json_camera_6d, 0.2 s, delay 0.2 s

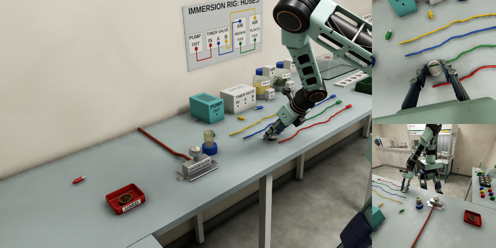R 345 37 1211, -25 53 81, 84 -30 46, 44. Base. Camera 607, -10 -90 -43
{"arm": {"position": [0.345, 0.037, 1.211], "rotation": [-0.488, -0.790, 0.372, 0.837, -0.302, 0.456], "gripper": 0.044}, "base": [0.000, 0.000, 0.000]}

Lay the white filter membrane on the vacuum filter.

{"arm": {"position": [0.345, 0.024, 1.201], "rotation": [-0.487, -0.790, 0.372, 0.837, -0.301, 0.457], "gripper": 0.039}, "base": [0.000, 0.000, 0.000]}
